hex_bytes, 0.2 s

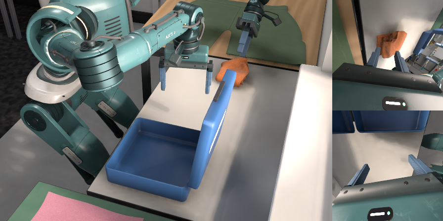R 44 649 936, -1 100 -1, -99 -1 14, 110. L 250 723 1253, -32 72 -62, -33 -70 -64, 40. Base. Camera 785, -1 62 79, 100 1 0

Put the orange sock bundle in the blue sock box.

60B6F881981180386400B78C78B64899B8337D798B800800800
